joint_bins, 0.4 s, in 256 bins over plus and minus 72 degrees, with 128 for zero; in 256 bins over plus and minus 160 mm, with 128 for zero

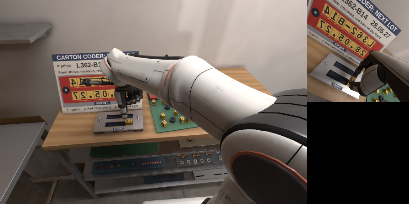R joints -32 -2 111 -36 60 29, 509 241 89, -18 -1 -98, 98 -5 -18, 10, tips 29 36 178, 30 72 176, 9 62 105, -14 57 94, -31 56 87. Torso joints 381. Base. Camera 23 152 593, 73 -5 -68, -7 -100 0

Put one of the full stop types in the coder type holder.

127 129 128 131 126 124 0 128 128 128 128 128 128 128 128 128 128 128 128 128 128 128 128 128 128 128
